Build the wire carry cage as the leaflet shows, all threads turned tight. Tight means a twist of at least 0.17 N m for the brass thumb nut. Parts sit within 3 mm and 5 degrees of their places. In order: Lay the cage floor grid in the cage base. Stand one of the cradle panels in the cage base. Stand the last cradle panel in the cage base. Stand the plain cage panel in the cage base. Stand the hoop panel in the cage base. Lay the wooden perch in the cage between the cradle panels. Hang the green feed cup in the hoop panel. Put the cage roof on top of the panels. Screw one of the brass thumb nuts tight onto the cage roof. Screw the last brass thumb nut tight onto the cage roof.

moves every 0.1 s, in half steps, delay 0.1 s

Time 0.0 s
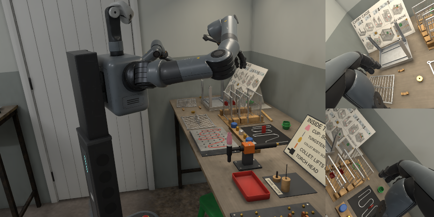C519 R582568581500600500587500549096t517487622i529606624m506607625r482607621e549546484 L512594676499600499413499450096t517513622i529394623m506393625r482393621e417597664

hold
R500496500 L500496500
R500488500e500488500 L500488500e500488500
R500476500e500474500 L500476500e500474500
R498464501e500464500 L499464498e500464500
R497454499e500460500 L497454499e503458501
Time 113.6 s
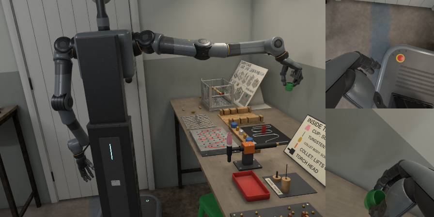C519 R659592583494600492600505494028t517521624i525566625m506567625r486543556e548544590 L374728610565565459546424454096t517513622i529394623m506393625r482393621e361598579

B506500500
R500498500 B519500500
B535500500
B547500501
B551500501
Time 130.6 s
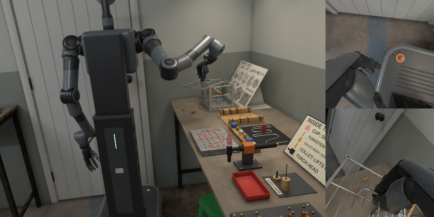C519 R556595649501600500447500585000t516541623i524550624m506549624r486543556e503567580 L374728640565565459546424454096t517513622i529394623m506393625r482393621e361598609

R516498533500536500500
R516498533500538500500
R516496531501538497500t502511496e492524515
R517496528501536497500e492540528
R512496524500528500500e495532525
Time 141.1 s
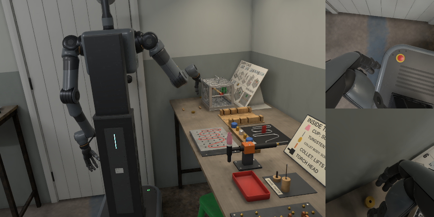C519 R565644750500600500580500560048t517514623i526579625m506579625r487540566e518593649 L374728640565565459546424454096t517513622i529394623m506393625r482393621e361598610

hold
hold
hold
R502500499
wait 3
R499522503t500507500i499494500m500494500
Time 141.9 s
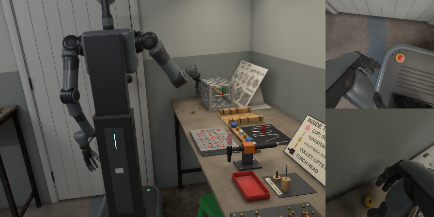C519 R566644749500600500580499560048t517514623i526579625m506579625r487540566e518593649 L374728640565565459546424454096t517513622i529394623m506393625r482393621e361598610

R499542504t500513500i499488500m500489500
R499544504t500513500i499487499m500488500
R499534503t500511500i499486499m500488500
R498520501t500509500i499494500m500495500
Rt500497500i500495500m500497500
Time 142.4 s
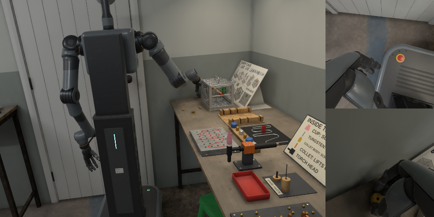C519 R566653750500600500580500560020t517528624i525565625m506566625r487540566e516594651 L374728640565565459546424454096t517513622i529394623m506393625r482393621e361598610

Rt501503498i500499499m500497498
Rt501509497i500496498m500495498r500500497
Rt502516495i500495498m500494497
Rt501515496r500500497
Ri500494498m500493497r500500497
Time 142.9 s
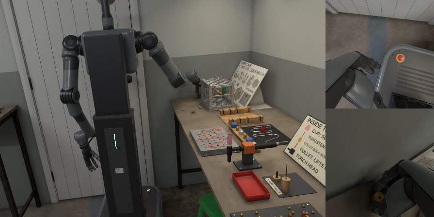C519 R566653750500600500580499560017t517529623i525562624m506563624r487540564e516594651 L374728640565565459546424454096t517513622i529394623m506393625r482393621e361598610

Rm500493498r500500497
Rr500500497
Rr500500497
R500498500
R500484500r500501498
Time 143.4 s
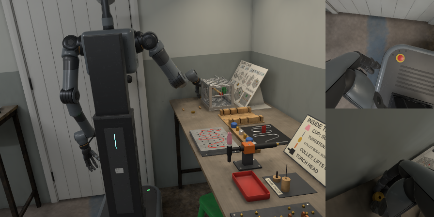C519 R566653750500600500580499560016t517530623i525562624m506563624r487540559e516594651 L374728640565565459546424454096t517513622i529394623m506393625r482393621e361598610

R503464501
R503440501
R500420500r500501499
R500404500e523488493
R499398498e526484496
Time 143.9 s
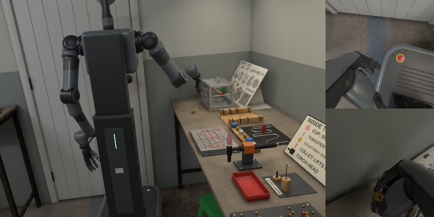C519 R566639750501600501580499560016t517530623i525562624m506563625r487542557e519593649 L374728640565565459546424454096t517513622i529394623m506393625r482393621e361598609

R501398497e523484501
R500398494e520484504
R499398484e520484498
R497404470
R496420447
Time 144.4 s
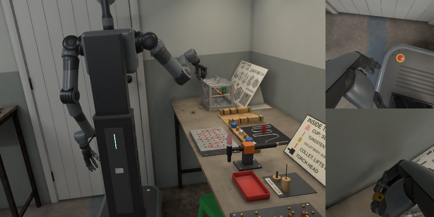C519 R565611748501600501580499560016t517530623i525562624m506563625r487542557e525589648 L374728640565565459546424454096t517513622i529394623m506393625r482393621e361598609

R496438428
R496462413
R493486410
R495506428
R498516453
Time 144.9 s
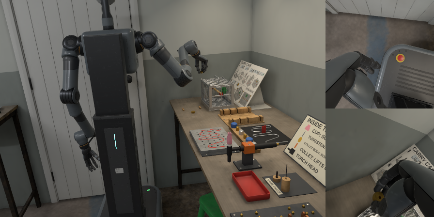C519 R564599727501600501580499560016t517530623i525562624m506563625r487542557e522590631 L374728640565565459546424454096t517513622i529394623m506393625r482393621e361598609

R499514477
hold
hold
hold
R501516502500502500500
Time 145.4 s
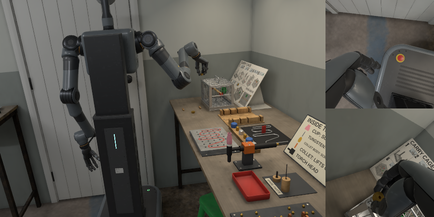C519 R563602723501600500580499560016t517530623i525562624m506563625r487542557e521590628 L374728640565565459546424454096t517513622i529394623m506393625r482393621e361598609

R499528503
R499524503
R501512502
R500510500
R499510498
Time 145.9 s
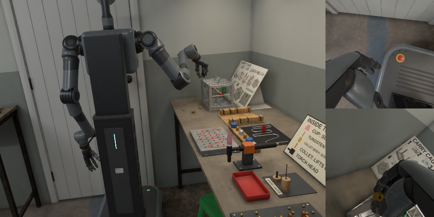C519 R563606724501600500580499559016t517530623i525562624m506563625r487542557e519591628 L374728640565565459546424454096t517513622i529394623m506393625r482393621e361598609

R499508498
R500508500500502500500
R501506502500510500500e501500502
R501504502500524500500
R501500502500552500500
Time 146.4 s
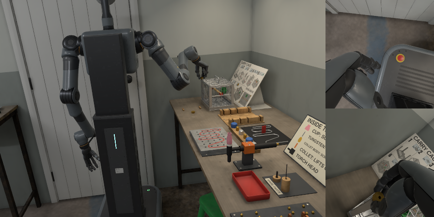C519 R563609723501600500584499555016t517529623i525562624m506563625r487542557e519592629 L374728640565565459546424454096t517513622i529394623m506393625r482393621e361598609

R501500502500578500500
R501500504500590500500
R501500502500586500500
R499500503500554500500e492504555
hold
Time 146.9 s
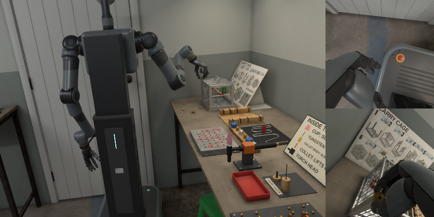C519 R564609723501600501600499493016t516529623i525562624m506563625r487542557e514596645 L374728640565565459546424454096t517513622i529394623m506393625r482393621e361598610

R498500501498502501500t503513497m500492497r500501499
hold
R499500503500500500500
hold
R500500500t502510497i500495499m500494497
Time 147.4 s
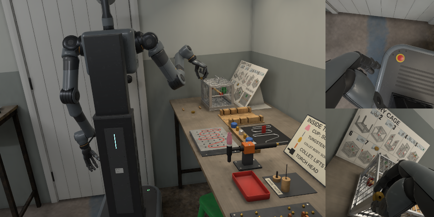C519 R564609724501600500599499485016t516530623i525562624m506564625r486543556e514596648 L374728640565565459546424454096t517513622i529394623m506393625r482393621e361598609

R501500496500496500500t501503499i500498500m500498499
R502500493500494500500t500499500i500501500m500501500
R510500493t500499500m500501500
R520500496500498500500t500499500i500502500m500502500
R525500507500486500500t499499500i500503500m500503500
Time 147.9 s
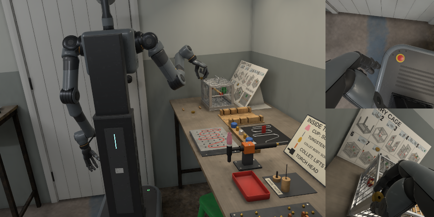C519 R565609723501600501599499488022t517525624i525563624m506564624r486543556e515596646 L374728640565565459546424454096t517513622i529394623m506393625r482393621e361598609

R526502515500470500500t499499499i501506500m500507500r500499502
R529502518500464500500t501501499i501506500r500499505
R532502515500464500500i500505500r500499505
R533502506499462498500t501509499r500499505
R530502495501462497500t499512499r500499505
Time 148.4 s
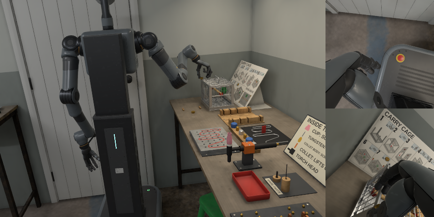C519 R570609727500600500599500516042t520513624i526571624m506572624r487542561e519593642 L374728640565564459546424454096t517513622i529394623m506393625r482393621e361598609

R522500485502462499500t496512498i500501500r500499505
R516502476500462500500t494510498e512486450
R502502474500462500500t492503499e509486447
R488500481500462500500t495498501
R475498493500462500500t499496501
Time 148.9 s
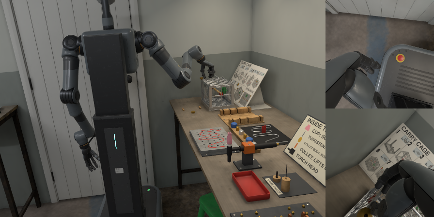C519 R574609723500600500588499548028t516527622i526572624m506572624r487540566e522590630 L374728640564565459546425454096t517513622i529394623m506393625r482393621e361598610

R470500499500462500500t501495501
R469500508500462500500
R469500514502462499500t502496501
R472500523502462499500t504497501
R478498530500464500500
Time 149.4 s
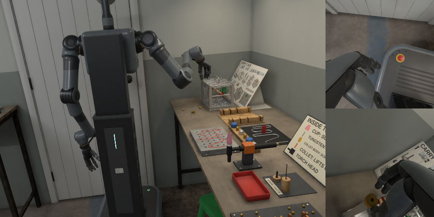C519 R567609724501600500568499573035t514520623i526572624m506572624r487540566e522589624 L374728640564565459546425454096t517513622i529394623m506393625r482393621e361598610

R490498535500464500500t504503500
R502500533501464502500t503506500
R512500526500464500500t502509499
R520500519500464500500t499511499
R524500509500464500500t496510499
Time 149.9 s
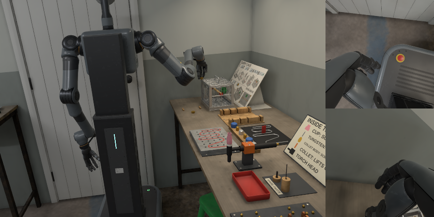C519 R564609732501600500535500594037t523518624i526572624m506572624r487540566e529583628 L374728640565564459546424454096t517513622i529394623m506393625r482393621e361598609

R526502496500464500500t495507499
R522502483500462500500t493502499
R513502473500462500500t494497500
R499502471500464500500t494494501 L500500500
R489500472500464500500t497492501
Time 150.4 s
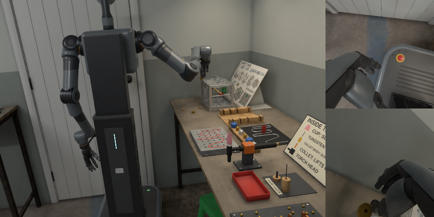C519 R568609730501600501502499600025t516530622i526572624m506572624r487540566e533578625 L374728640565565459546424454096t517513622i529394623m506393625r482393621e361598610

R478500477500462500500t499492501
R472500484500462500500t501494501
R469500493500464500500t502496501
R469498501500464500500t503498501
R470498511498462501500
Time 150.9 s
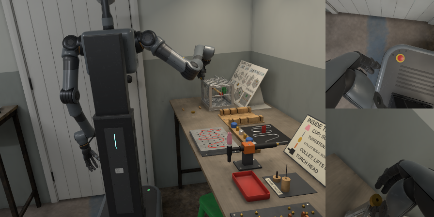C519 R562609725501600501467500594037t514518624i526572624m506572624r487540566e535576624 L374728640564565459546424454096t517513622i529394623m506393625r482393621e361598610

R474500518498464501500t502502500
R482500522501464502500t502506499
R489500526501464502500t500510499 L500500500
R501500525500462500500t498513499
R513500521500462500500t495513499
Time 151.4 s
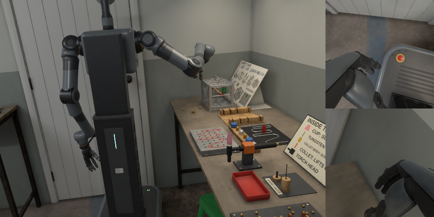C519 R556609728500600500437500578040t524515624i526572624m506572624r487540566e539573633 L374728640565565459546424454096t517513622i529394623m506393625r482393621e361598610

R523500514502462499500t490511498 L501500502
R530500503502462499500t488508498
R531500491499462498500t486502499
R525500480499462498500t489495500
R515500468500462500500t493491501
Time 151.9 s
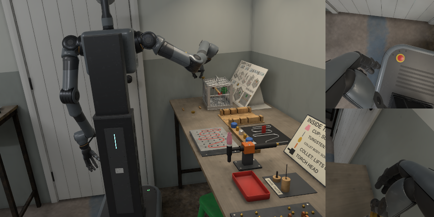C519 R560609729500600501414500551020t517535621i526572624m506572624r487540566e542568642 L374728640565565459547424454096t517513622i529394623m506393625r482393621e361598610

R512498463499466498500t494485503 L500500500
R521500473499480498500t496483503
R526504483t500488502
R515502495t504497501
R503500501t505501500 L500500500
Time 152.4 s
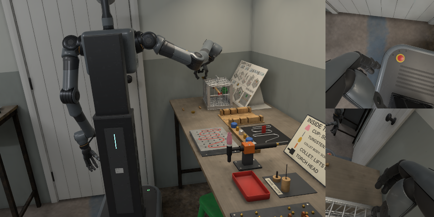C519 R565609722500600501406500533036t512519623i526572624m506572624r487540566e543566642 L374728640564565459546424454096t517513622i529394623m506393625r482393621e361598610

hold
Rt502502500
R500496500
R502484499
R502470499
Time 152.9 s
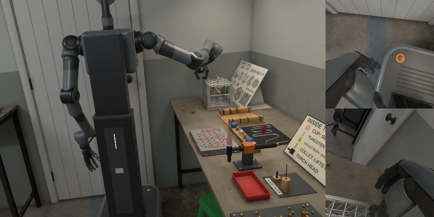C519 R564609722501600501406500534034t517521624i526572624m506572624r487540566e543566642 L374728640565565459546424454096t517513622i529394623m506393625r482393621e361598610

R506470506500498500500
R512480517500496500500
R517490526498496501500
R518498526498496501500
R512500517
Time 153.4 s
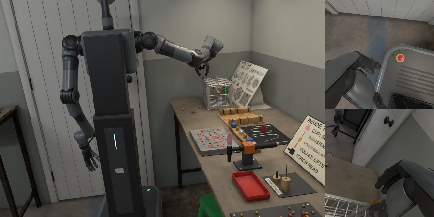C519 R567603726500600500405500531034t517522624i526572624m506572624r487540566e544562650 L374728640565565459546424454096t517513622i529394623m506393625r482393621e361598610

hold
hold
hold
R498512501500498500500
R498526501500496500500
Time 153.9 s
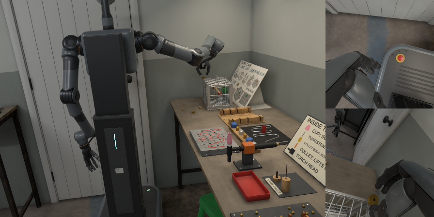C519 R568603727500600500405500530034t517522624i526572624m506572624r487540566e544562651 L374728640565565459546424454096t517513622i529394623m506393625r482393621e361598610

R498530501
R498524501
R498512501
hold
hold
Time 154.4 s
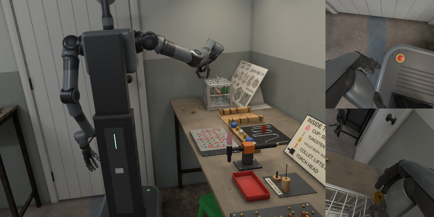C519 R568609727500600500404500529034t517522624i526572624m506572624r487540566e543564652 L374728640565565459546424454096t517513622i529394623m506393625r482393621e361598610

R492500502500496500500
R484500503500494500500
R477500494499494498500
R474500485499492498500
R469500489500492500500e502502479
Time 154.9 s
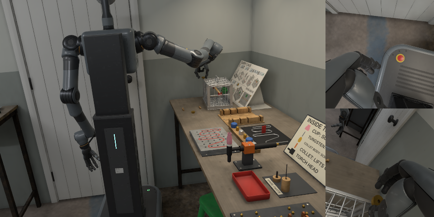C519 R564609727501600500403501525036t517519624i526572624m506572624r487540566e543565649 L374728640564565459546424454096t517513622i529394623m506393625r482393621e361598610

R466498498501492502500t500504499e506492486
R468498510501490502500e510482497
R475498522500490500500t499506499
R488500529500492500500t497505499
R500500534501490502500
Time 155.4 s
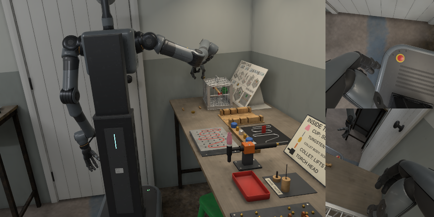C519 R557609727501600500401501517032t521523623i526572624m506572624r487540566e544563649 L374728640564565459546424454096t517513622i529394623m506393625r482393621e361598609

R515500529500490500500t495499500
R527500519500490500500t496497501
R532500503500492500500t498496501
R532500490500492500500t499495501e505478511
R526500475500492500500t500494501e512472492
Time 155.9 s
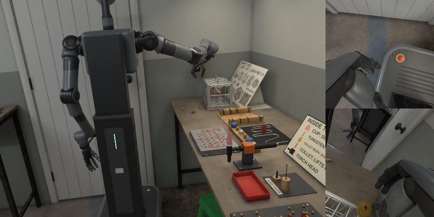C519 R562609733500600500400500509029t514526623i526572624m506572624r487540566e544559658 L374728640565565459546424454096t517513622i529394623m506393625r482393621e361598609

R519500467500492500500t502494501e511482480
R505502463500492500500t505496501e509490470
R489500466500492500500t506500500e512484463
R474498477500492500500t505502500e511480467
R466498492500490500500t503503500e506486479
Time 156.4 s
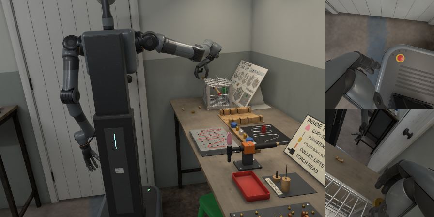C519 R564609724501600500400501501037t517518624i526572624m506572624r487540566e547555651 L374728640564565459546424454096t517513622i529394623m506393625r482393621e361598610

R468500506500490500500t500503500e501498496
R473500515500492500500
R482500524500492500500t497503499
R493500531500490500500t495502499
R506500534500490500500t494500499 L500500500
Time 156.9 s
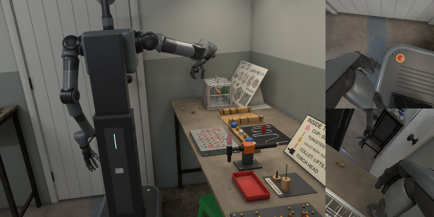C519 R557609726501600500400501492031t521524623i526572624m506572624r487540566e547555654 L374728640564565459546425454096t517513622i529394623m506393625r482393621e361598610

R521500527500490500500t494496500
R533502511500490500500t495494501e496488535
R535502498500492500500t498494501e501480523
R531500484500492500500t500494501e504480507
R523498472500492500500t502495501e510478491 L500500500
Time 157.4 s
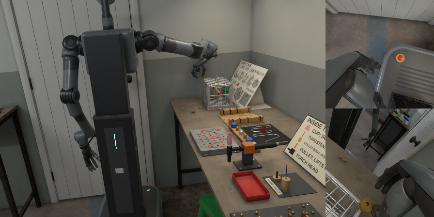C519 R563609731501600500401501484033t512522623i526572624m506572624r487540566e546552662 L374728640565565459547424454096t517513622i529394623m506393625r482393621e361598609

R510498465500492500500t504498501e513474475
R496500466500492500500
R483500472500492500500t504503500
R472498484500490500500t503504500
R468498497500490500500t502505499
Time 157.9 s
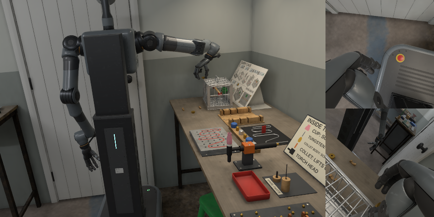C519 R563609722501600500403501476038t517517624i526572624m506572624r487540566e549548654 L374728640564565459546424454096t517513622i529394623m506393625r482393621e361598609

R469500509500492500500t500505499
R479500519500492500500
R488500529501490502500t496502500
R500500534501490502500t495500500
R514500531500490500500e489502545
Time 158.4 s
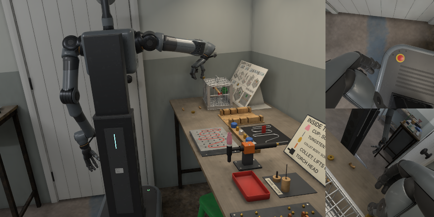C519 R557608726501600500405501468029t520527623i526572624m506572624r487540566e547550659 L374728640565565459546424454096t517513622i529394623m506393625r482393621e361598609

R527502519500490500500t496495501e493488540
R535502506500492500500t497493501e495490531
R535502491499492498500t499492501e498488515
R534500481499492498500t501492501e502484506
R533500486t504495501e500486508
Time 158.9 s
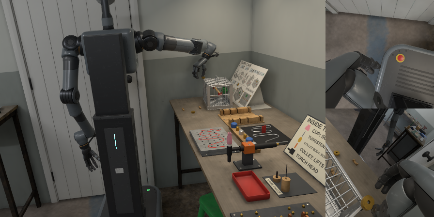C519 R563609729501600500409501459034t512521623i526572624m506572624r487540566e546547665 L374728640565564459546424454096t517513622i529394623m506393625r482393621e361598610

R526500496e497496516
R514500504t503502500e494506514
Rt501503499e496506508
R497500505
Rt500502500
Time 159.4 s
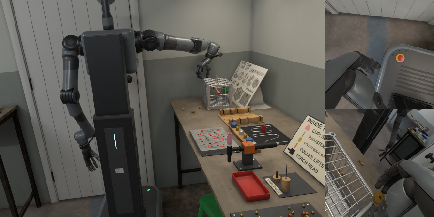C519 R568609728501600500409501459035t517520623i526572624m506572624r487540566e545547668 L374728640565565459546424454096t517513622i529394623m506393625r482393621e361598610

R497498499500498500500
R492500494
R486500488500496500500
R485498479
R487498473
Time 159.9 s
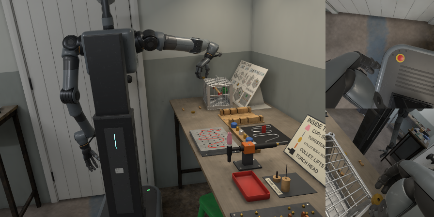C519 R566609726501600500410501457035t517520624i526572624m506572624r487540566e547546664 L374728640565565459546424454096t517513622i529394623m506393625r482393621e361598610

R483500472
R474500477501500502500t501506499
R468498491t500508499
R468498504t499508499
R472500519t498505499 L498500501
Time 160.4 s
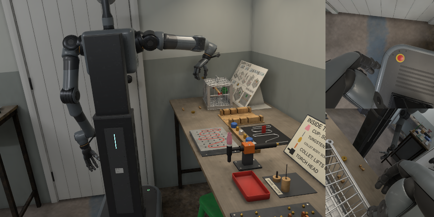C519 R561609721501600500410501457034t519522624i526572624m506572624r487540566e549543656 L374728640564565459546425454096t517513622i529394623m506393625r482393621e361598610

R484500528
R499500532t498499500
R511502528
R522502518t498494501
R530500509t499491501
